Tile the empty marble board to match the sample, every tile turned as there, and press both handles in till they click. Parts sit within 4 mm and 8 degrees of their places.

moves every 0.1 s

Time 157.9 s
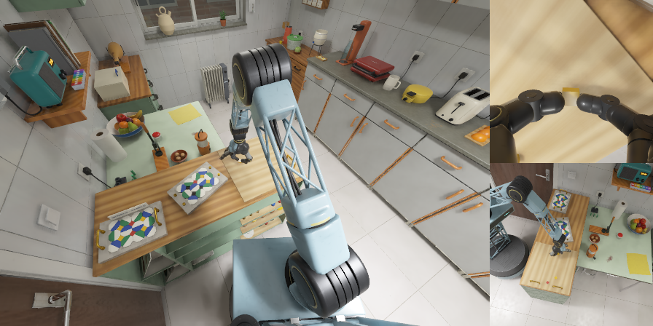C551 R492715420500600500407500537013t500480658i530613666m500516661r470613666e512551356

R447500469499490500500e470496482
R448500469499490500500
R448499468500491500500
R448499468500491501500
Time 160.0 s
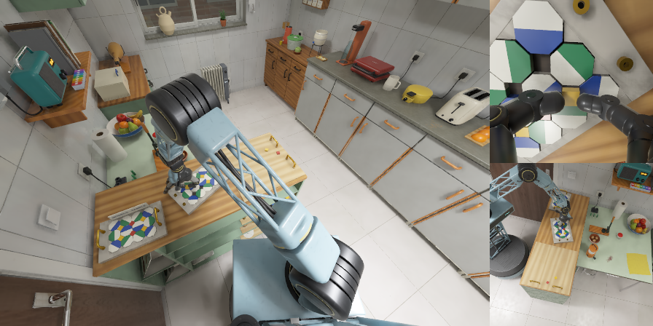C551 R421718377500600500400500494013t500480658i530613666m500516661r470614666e472557329

R500502500t500501499r500501499
R500503500i500502499r500501499
R501503500i500502499r500502498
R501503500i500502499r500502499
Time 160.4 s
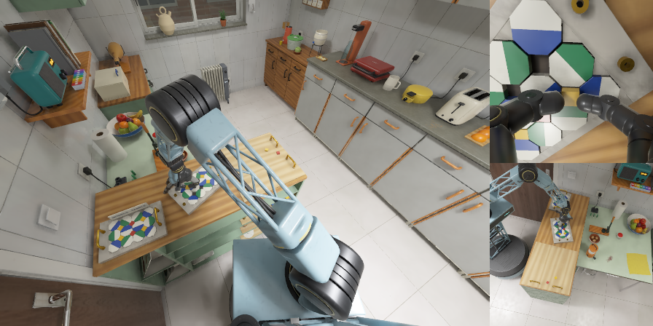C551 R421720377500600500400500495013t500480658i530616664m500516660r470615665e471558330

R500503500i500501499r500502499
R500503500m500498499
Rt500501500m500499500r500499500
R501501500t500499500i500500501m500501500r500498501
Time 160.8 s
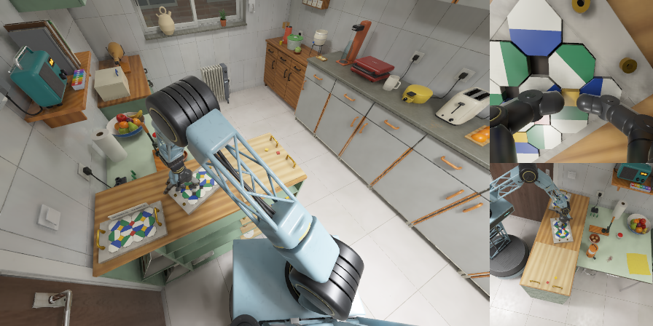C551 R421721377500600500400500495013t500480658i530616664m500516660r470616664e471558330

hold
Rt500498500m500502500
Rt500498500i500503498m500504500r500504497
Ri500506495m500503500r500507495
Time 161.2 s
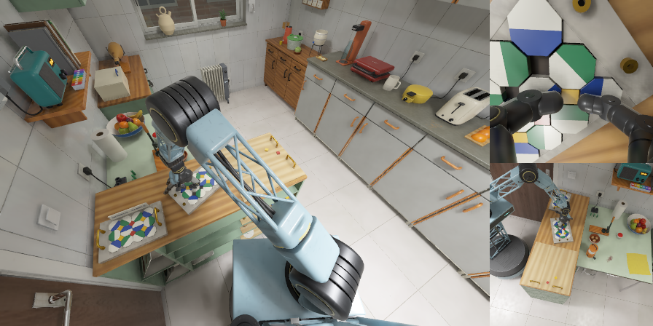C551 R421721377500600500400500495016t500478658i530617664m500518660r470615664e471558330

Ri500506495r500508494
Ri500504496
Ri500505496r500503497
hold
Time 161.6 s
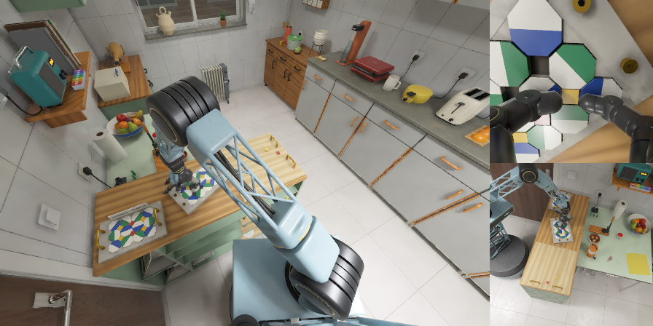C551 R421721377500600500400500495019t500477658i530620661m500520660r470623658e471558330

hold
R500494500i500504496
R501488500t500499500m500502500
R507484503t500498500i500503497
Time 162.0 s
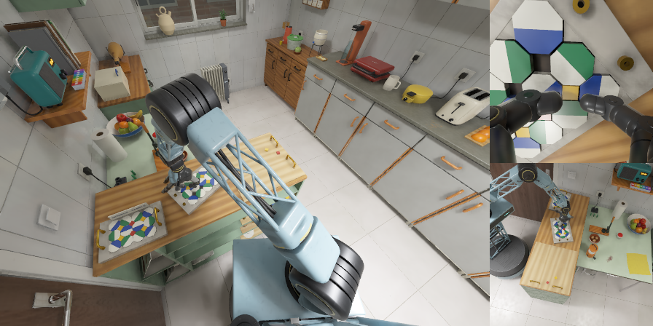C551 R421718377500600500400500495020t500477658i530622660m500521660r470624657e472557329

R515482507i500504496
R527484514i500503497
R539489520499499500500i500505496
R550495525
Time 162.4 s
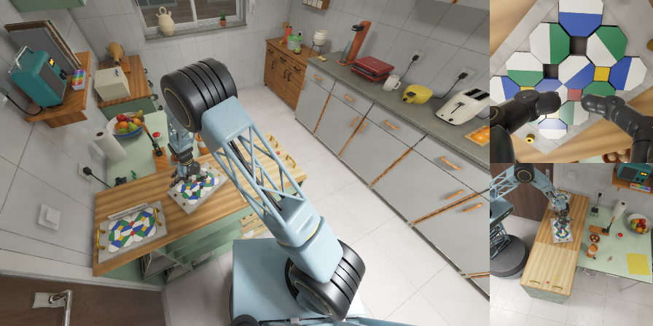C551 R435712384500600500400500494023t500476658i530623659m500522661r470624657e480551332

R557499529500499500500i500504497
R559500530500498500500i500501499e531493520
R559500529e532495519
R558500529500499500500i500499501
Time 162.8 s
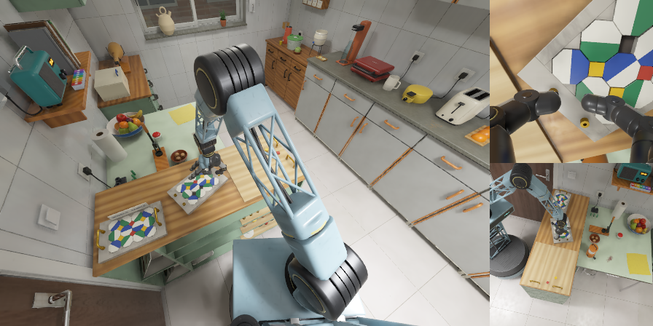C551 R460712397500600500400500492023t500476658i530624658m500522660r470624657e495547341

R559500530i500501499
R559499530500499499500
R559500529500499499500i500501499
R558500529500499500500
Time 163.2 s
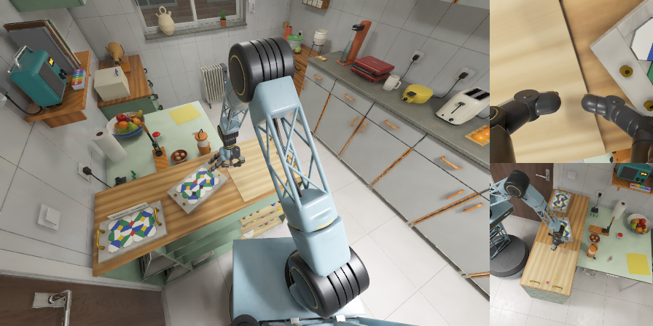C551 R482712408500600500400500490023t500476658i530624658m500522660r470624657e511546350

R559500529500499500500
R559500529e534503516
R559500529500499499500i500502498e533504515
R558500530501498500500e535505514
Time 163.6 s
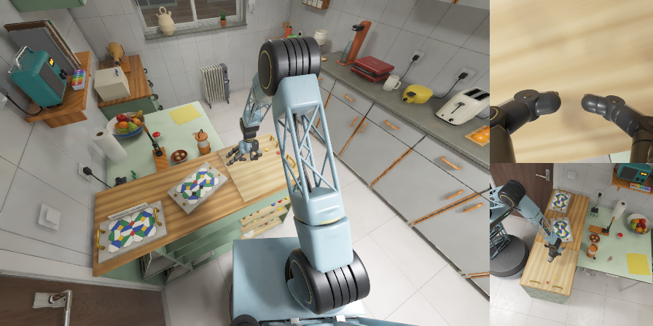C551 R511712423500600500401500488023t500476658i530623658m500522660r470624657e527548358

R559500530
R559500529500499500500
R559501529500499499500
R558506529
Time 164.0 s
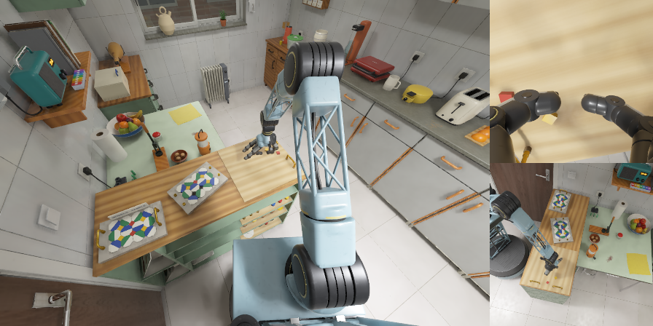C551 R533712434500600500401500486023t500476658i530623659m500522660r470624657e543552364

R556512528500499500500
R548516524
R538515519501499500500
R525510512
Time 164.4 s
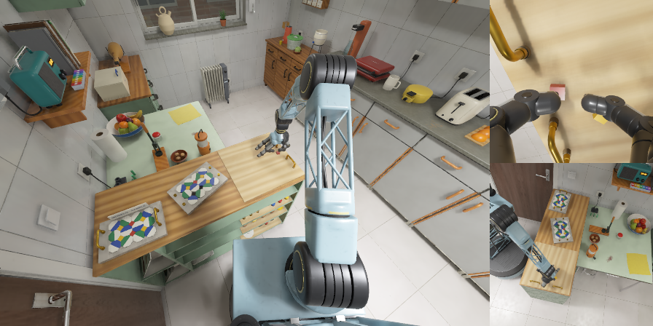C551 R555719445499600499401499484023t500476658i530623659m500522660r470624657e557560370

R515506508
R507504503
R502501501
hold
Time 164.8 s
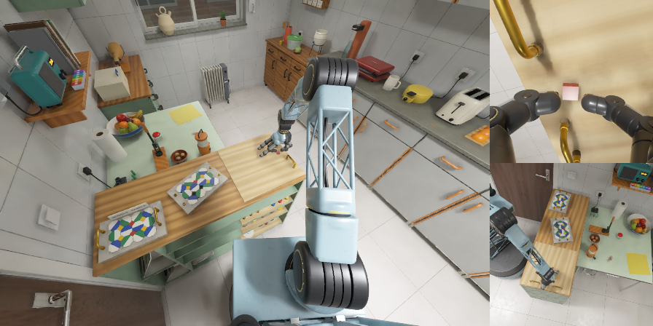C551 R558720447499600500401499484023t500476658i530623659m500522660r470624657e560563372

hold
R500503500
R500507500500499500500
R500508500
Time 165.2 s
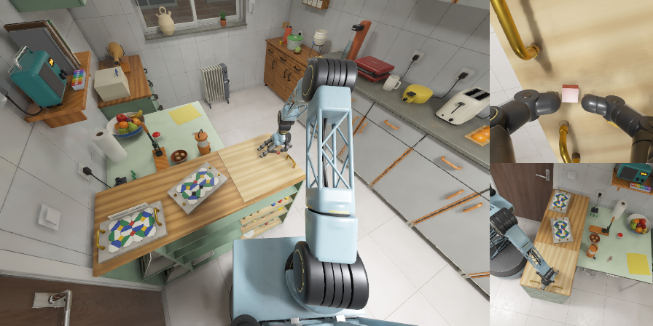C551 R558722447500600500401500484023t500476658i530623659m500522660r470624657e560563372

R500507500
hold
R499502500
Rt500502500i500502498m500498500
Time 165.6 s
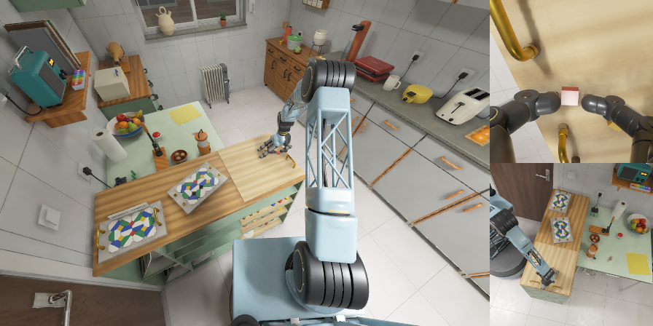C551 R558723447500600500401500484023t500476658i530623659m500522660r470624657e560565373

Rt500505500m500494500
hold
R501500499t500505500m500494500
Rt500504500m500495500
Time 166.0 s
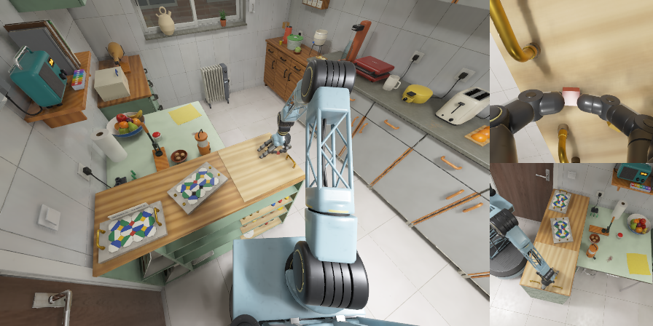C551 R558723447500600500401500484013t500480658i530622659m500517661r470624657e560565373

Rt500499499m500499499
Rt500500499i500501499m500496498r500497503
Rt500500498i500499501r500495504
Rt500502499i500498502m500496498r500494505
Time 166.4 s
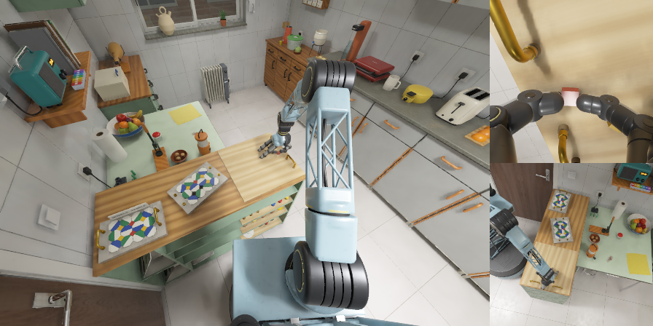C551 R558723447500600500401500484013t500479658i530621661m500516660r470621660e560565373

Ri500498502r500493506
hold
Ri500498501r500494504
hold
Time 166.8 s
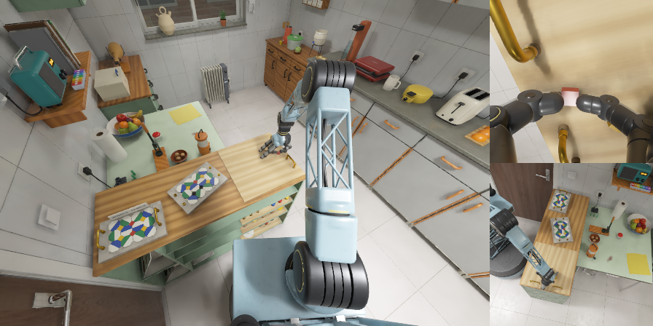C551 R558723447500600500401500484013t500479658i530617664m500516660r470614665e560565373

R500499500
R500496500
R499492499
R493487496500498500500e492489494
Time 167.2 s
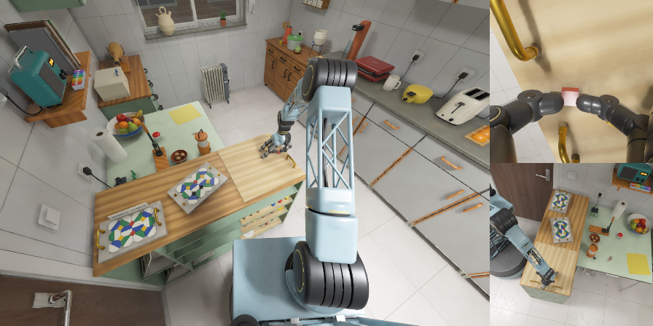C551 R557721446500600500401500483013t500479658i530612667m500516660r470613666e560564372

R486484492500495500500e489485491
R474487486500491499500e487484490
R463493479500487500500e484486491
R453497474500483500500
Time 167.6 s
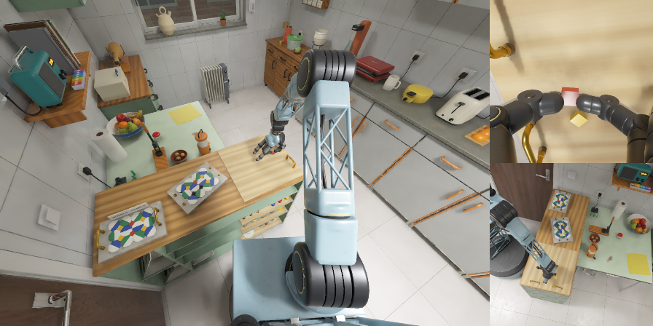C551 R545717439500600500405500468013t500479658i530612667m500516660r470613666e554557368

R447499469500481500500
R445500468499480500500
R444500468499480500500
R444500468500481500500
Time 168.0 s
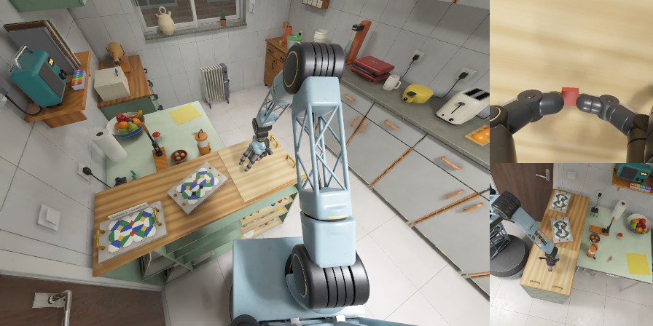C551 R521716425500600500419500441013t500479658i530612667m500516660r470613666e543552364

R444500467500481500500
R444500467499480500500
R445499469499480500500e469495490
R445500469500481500500
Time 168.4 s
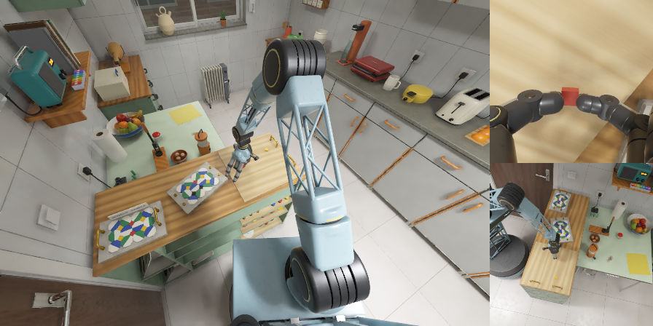C551 R497716411500600500440500420013t500479658i530612667m500516660r470613666e530549360

R444500468500481500500
R445500467499480501500
R445499468499480501500
R445500468500481500500
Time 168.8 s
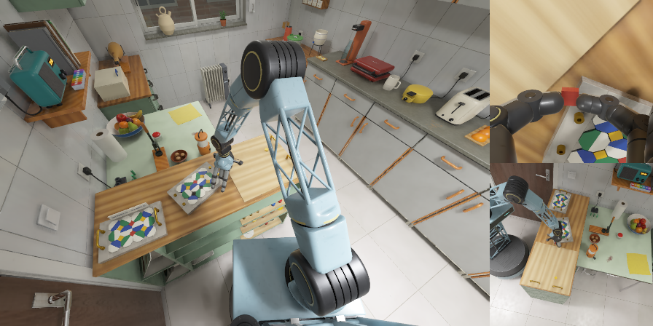C551 R472716397500600500467500406013t500479658i530612667m500516660r470613666e518548355

R444500468500481500500
R445500468500481500500
R448500470500481501500e470504488
R454501474500484501500e473505490
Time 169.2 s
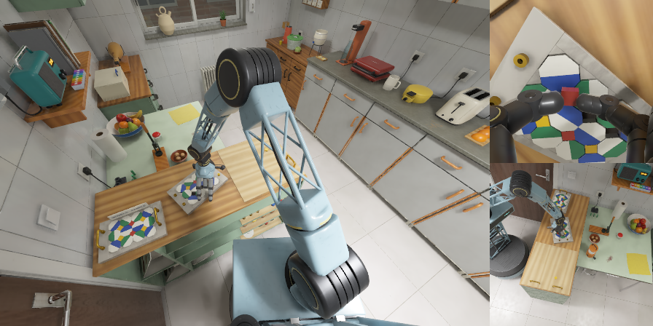C551 R449717384500600500495500400013t500479658i530612667m500516660r470613666e504550350

R464503479500487500500e480506494
R477503486500491500500
R486503491500495501500
R493501495
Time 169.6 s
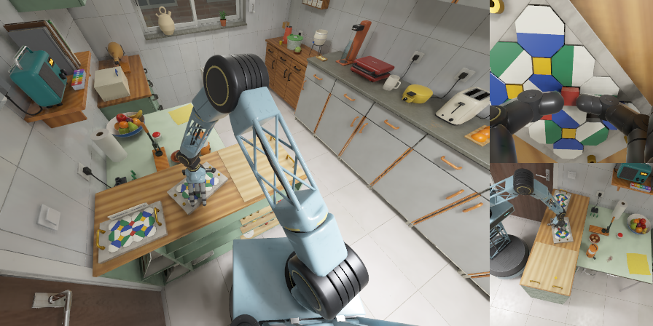C551 R440718378500600500506500400013t500479658i530612667m500516660r470613666e498552349

hold
hold
hold
R500501500500499500500m500497499r500501500
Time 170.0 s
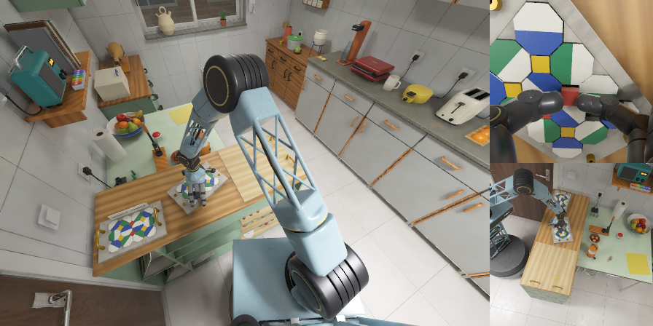C551 R440718378500600500506500400013t500479658i530612667m500516660r470613666e497552348

R500502500i500506495
R500503500t500502499r500502499
R501502500i500507495
R501502500r500502499
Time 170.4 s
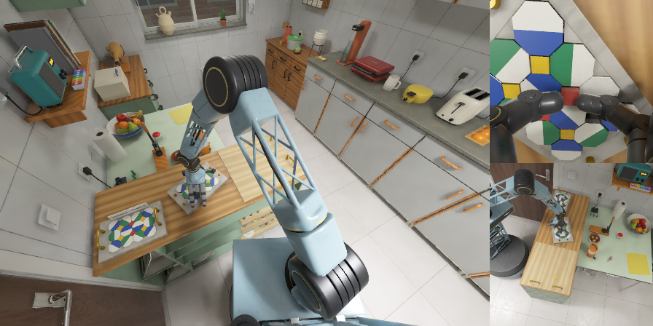C551 R440719378500600500507500400013t500479658i530614666m500516661r470615665e497553349

R500503500i500506495r500502499
R500504500i500505496
R500503500t500501499i500503498m500498499
Rt500501500i500501499m500499500
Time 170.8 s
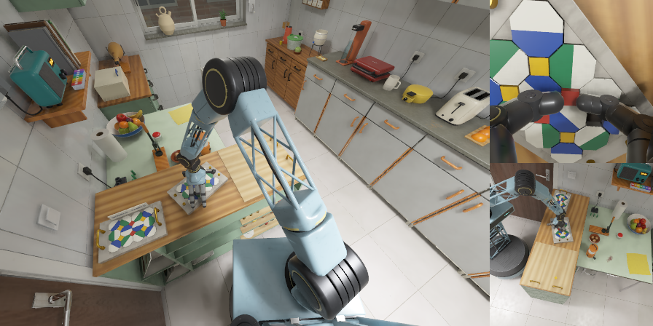C551 R440720378500600500507500400013t500479658i530618663m500516661r470617664e497554349

Rt500499500i500498501m500501500
hold
Rt500498500i500498502m500502500
Rt500497500i500503498m500504500r500503497
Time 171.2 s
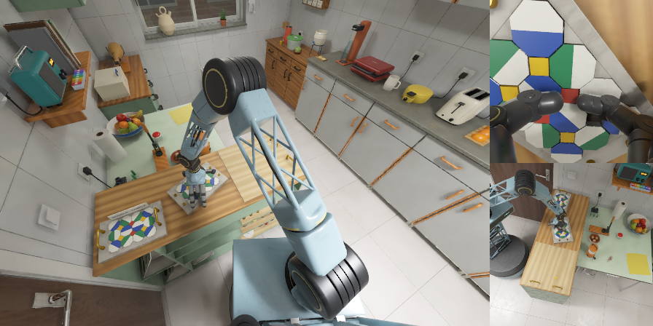C551 R440720378500600500507500400015t500478658i530616664m500517661r470617664e496554349

Rt500499500i500506495r500505495
Ri500506494m500503499r500507494
Ri500506495
Rr500504497
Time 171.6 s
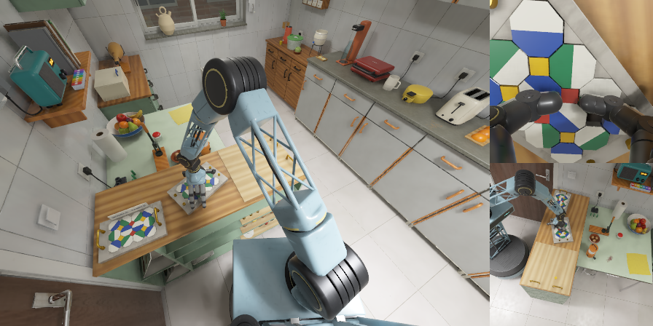C551 R440720378500600500507500400020t500477658i530624658m500520660r470623658e496554349

hold
hold
R500495500
R501489500t500498500m500502500
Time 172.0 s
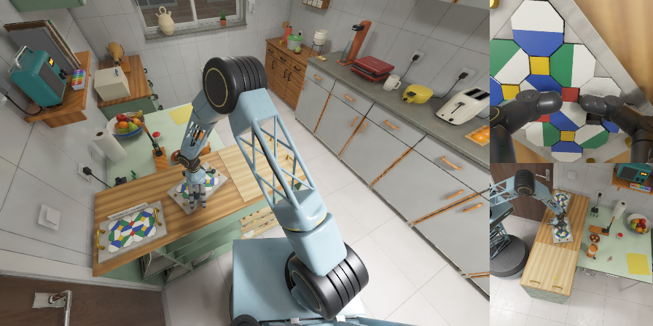C551 R440719378500600500507500400020t500477658i530624658m500520660r470624657e497554349

R507484504500501500500
R514482510500502500500
R525485519500503500500i500501499
R535490527500504500500
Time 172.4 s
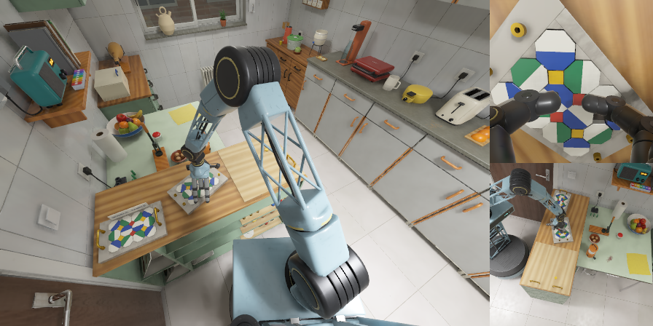C551 R448712384500600500504500400023t500476658i530624658m500522660r470624657e504549349

R544495533500506500500
R550499537499507500500
R552500539499506500500
R553500540500506499500e532502513
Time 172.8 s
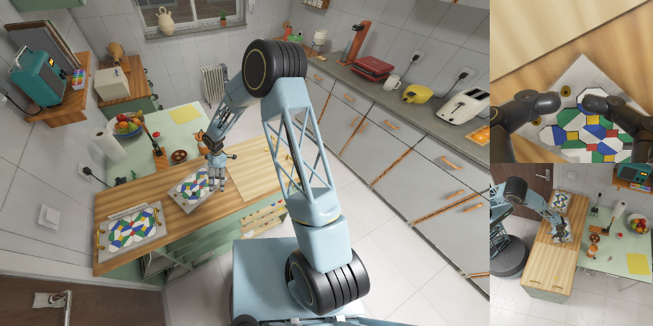C551 R469712400500600499494499400023t500476658i530624658m500522660r470624657e519548355

R552500539500507499500e530502512
R551500539500507500500e532504512
R553500540501507500500e533505512
R553500540501507500500e533507512
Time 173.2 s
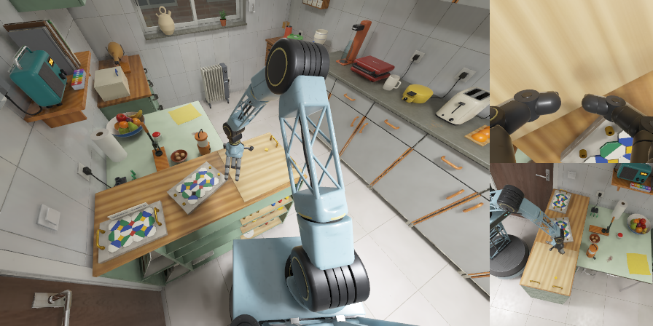C551 R491712417500600500484500401023t500476658i530624658m500522660r470624657e533550361

R552499538500507500500e532508512
R553500539500507500500
R553501539500506500500
R552502539501506500500
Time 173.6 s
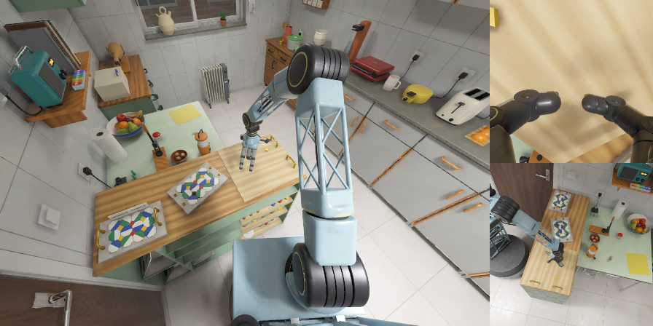C551 R514712435499600499475499403023t500476658i530624658m500522660r470624657e548555367

R552507539501507499500
R550512538501507499500
R543515532500506500500
R533514525501504500500
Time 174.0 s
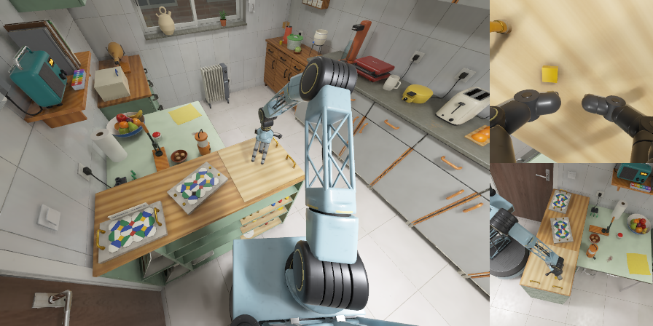C551 R534717450499600499465499406023t500476658i530624658m500522660r470624657e559564372

R522511516501503500500
R513507510
R506503505
hold
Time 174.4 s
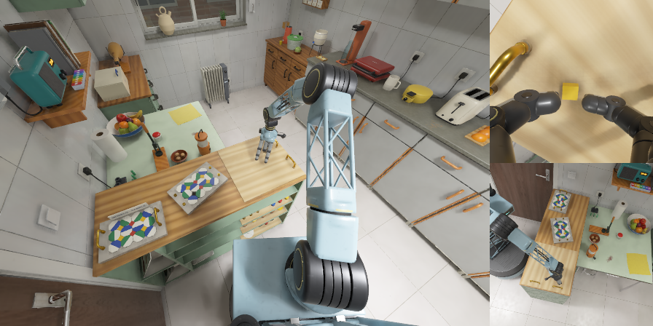C551 R539720454499600499464499407023t500476658i530624658m500522660r470624657e563569375

hold
hold
R500503500500501500500
R499507499500502500500
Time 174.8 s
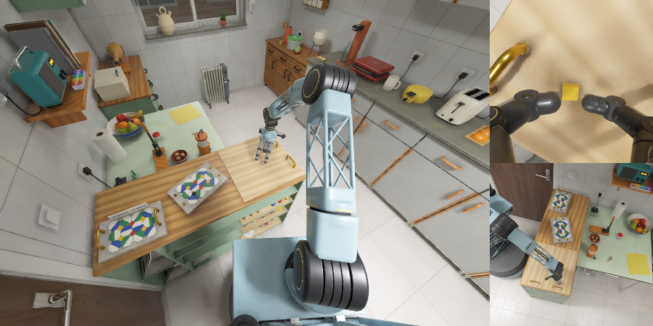C551 R539721454500600500463500407023t500476658i530624658m500522660r470624657e563569375

R499508499
R499507500
R500504500
R500502500
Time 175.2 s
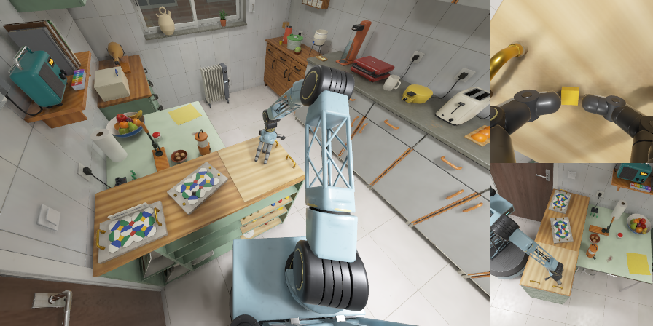C551 R539723454500600500462500408023t500476658i530624658m500522660r470624657e563571376

R500501499t500502500m500498500
Rt500505500m500495500
hold
Rt500505500m500495500
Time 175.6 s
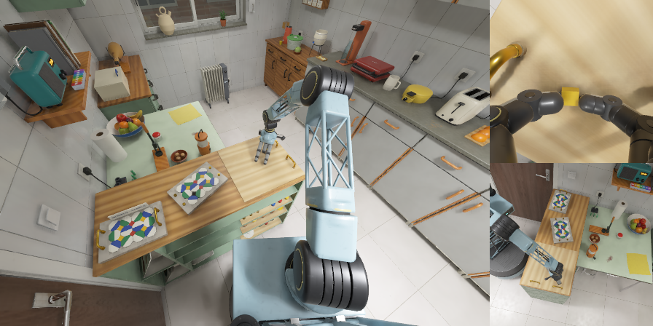C551 R539724453500600500462500407015t500479658i530624658m500518660r470624657e563571376

Rm500495500
Rt500503500m500495500
Rt500499499i500501499m500498499
Rt500500498i500498502m500498498r500497502
Ri500497503r500496504
Rt500503499i500496503m500497499r500494505
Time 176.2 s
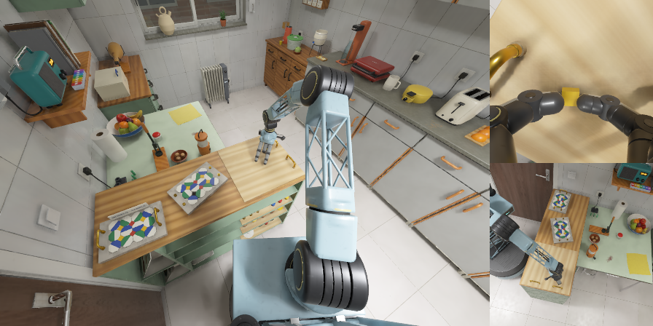C551 R539724453500600500462500407013t500479658i530621660m500516660r470622660e563571376

Ri500497503r500492506
Ri500498502r500495504
Ri500496503m500496498r500495503
R500499500t500502499i500498502r500497502
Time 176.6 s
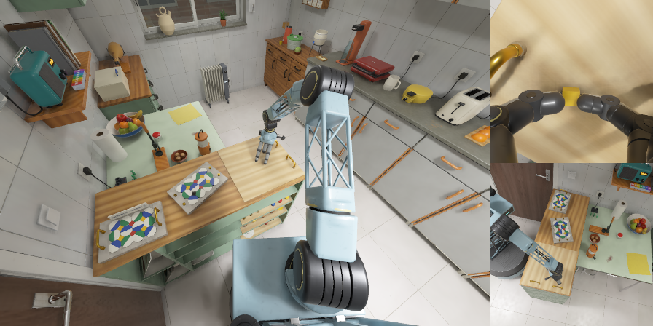C551 R539724453500600500462500407013t500480658i530616664m500517661r470614665e563571376

R500496500
R499492499
R494486495500499500500
R487481490i500503498
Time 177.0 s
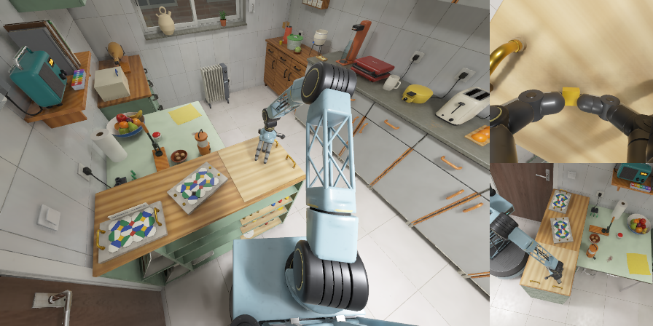C551 R537719452500600500463500407013t500480658i530615665m500517661r470613666e562569375

R476482482500497500500
R466488474500496500500e478479489
R458494467500495499500
R451498463500494499500
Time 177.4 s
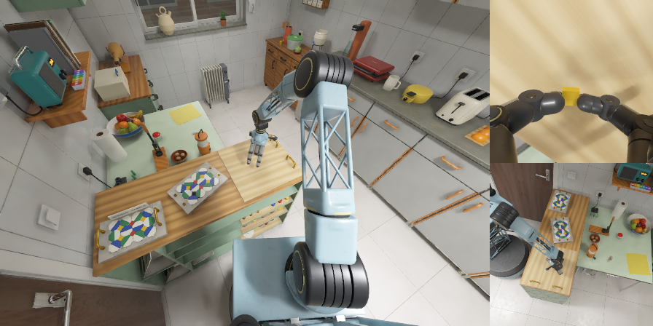C551 R522715440500600501469501405013t500480658i530618663m500517661r470613666e554559370

R449500460499494500500
R450500460499494500500
R450499461499494500500
R448499460499494500500
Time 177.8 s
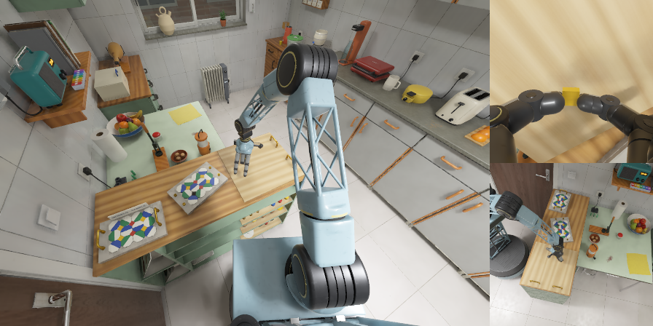C551 R500715423500600500477500403013t500480658i530618663m500517661r470613666e540554365

R448500460500494500500
R449500460500494500500
R449500460499494501500e465494486
R450500460499494501500e465495485
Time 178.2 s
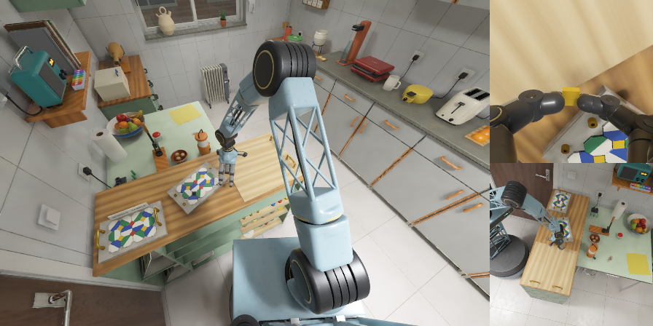C551 R477715405500600500486500401013t500480658i530618663m500517661r470613666e525550359

R450499460500494500500e466496485
R449499461500494500500e466497485
R449500460499494500500
R449500460499494500500
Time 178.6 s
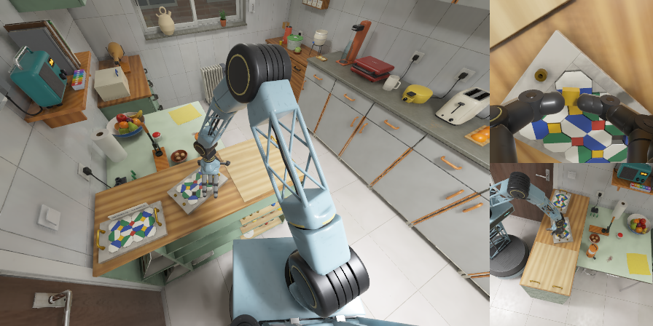C551 R458715390500600500494500400013t500480658i530618663m500517661r470613666e510549352

R450501460500494500500
R452502462500494501500
R458504467500495501500
R467506475500496500500
